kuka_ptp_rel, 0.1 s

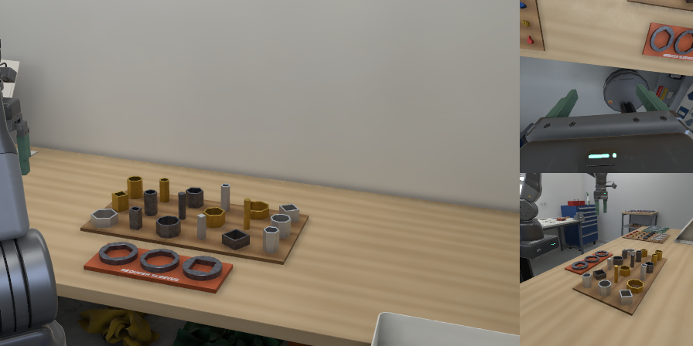R joints -34 28 88 0 64 34, 479 200 1021, 0 0 -100, 0 -100 0, 110. Torso joints 461. Base. Camera -624 -354 1476, 93 7 -37, 8 -100 3

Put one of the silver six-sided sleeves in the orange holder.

PTP_REL {A1 0.02, A2 0.05, A3 -0.05, A4 0.01, A5 0.01, A6 -0.03}
SET_base({forward 1.3, left 0.4, turn_left -0.30})
